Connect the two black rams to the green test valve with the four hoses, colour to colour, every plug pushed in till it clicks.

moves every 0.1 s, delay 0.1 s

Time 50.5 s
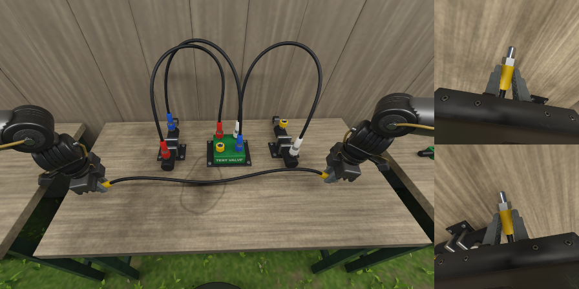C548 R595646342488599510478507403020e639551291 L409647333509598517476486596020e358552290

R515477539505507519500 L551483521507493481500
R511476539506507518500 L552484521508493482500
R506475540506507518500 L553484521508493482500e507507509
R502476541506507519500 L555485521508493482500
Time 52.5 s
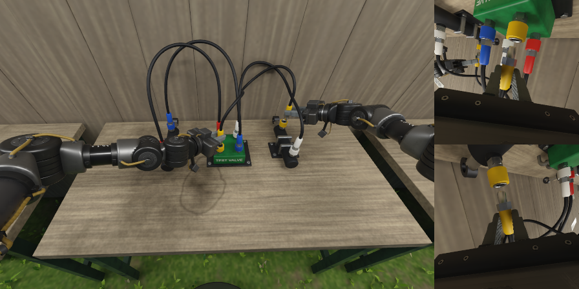C548 R571631410428538558437499422020e619582307 L502633376561538569425500567020e398590314

L500500499
hold
hold
R499503501 L500502501
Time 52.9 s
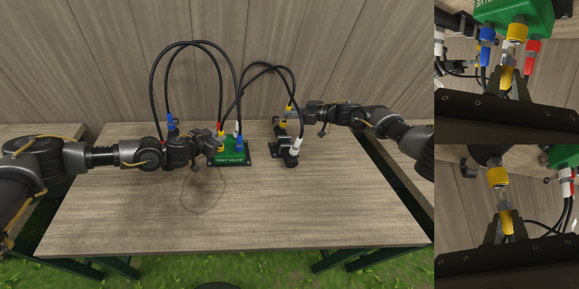C548 R571631410428538558437499422020e619582307 L503633376561538569425499567020e398590314

R499506501 L500506503
R498511500 L500511503
R499514500 L500515502
R499519500499500499500 L500520500499500500500e506509499
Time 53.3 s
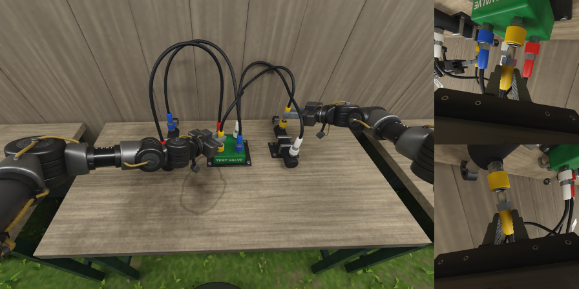C548 R571634411428538558437499422020e617584308 L503636377561538569425499567020e399593313

R499524501499500498500 L501526500498500501500
R499531501498500497500 L501530501497500502500
R499534502497500497500 L502532501496500503500
R499534502 L502533501
